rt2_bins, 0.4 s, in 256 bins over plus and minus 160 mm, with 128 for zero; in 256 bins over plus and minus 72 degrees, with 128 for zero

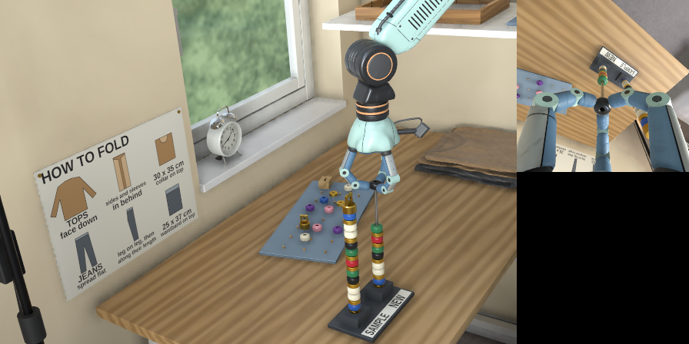R 294 330 249, 0 0 -100, -5 100 0, 19, tips 0 -18 132, 15 8 132, -15 8 132. Base. Camera -259 1373 817, 57 -72 -40, -80 -59 -10

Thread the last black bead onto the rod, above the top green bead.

0 128 128 102 128 128 128 248 128 128 128 128 128 128 128 128 128 128 128 128
